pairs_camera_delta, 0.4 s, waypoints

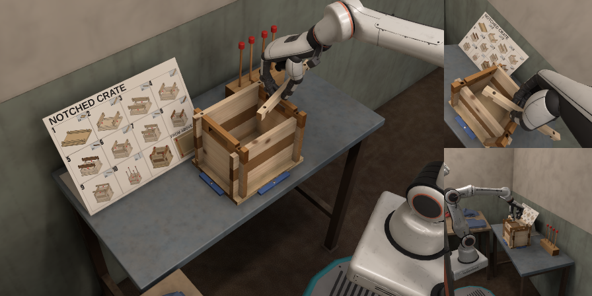R 154 -153 1329, 1 69 73, -83 -41 39, 10, tips 21 50 176, 33 81 178, 9 81 177, -14 61 79, -31 59 72. Base. Camera 1925, 0 -69 -72

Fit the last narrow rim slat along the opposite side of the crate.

position x=-42 y=+62 z=-45 rotation rx=-0.6 ry=+8.2 rz=+9.5 grip=-10 thumb thumb_x=+3 thumb_y=+26 thumb_z=-9 index index_x=-2 index_y=-13 index_z=-5 middle middle_x=-1 middle_y=-11 middle_z=-5 ring ring_x=+0 ring_y=+0 ring_z=-1 little little_x=+1 little_y=+0 little_z=+1 | base forward=+0 left=+0 turn_left=+0.0
